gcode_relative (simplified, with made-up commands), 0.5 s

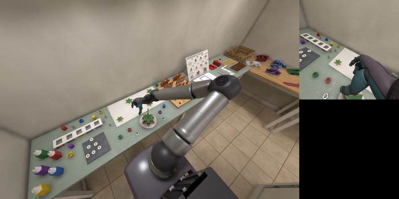R 451 -55 231, -6 36 -93, 99 17 0, 48, tips 15 3 124, 15 90 126, 6 44 74, -10 40 66, -22 40 60. Base. Camera 6 109 890, 55 -36 -76, -55 -84 0

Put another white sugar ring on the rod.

G91 G1 X21.6 Y114.3 Z-30.6 A0.0 B0.5 C7.5 S48.3
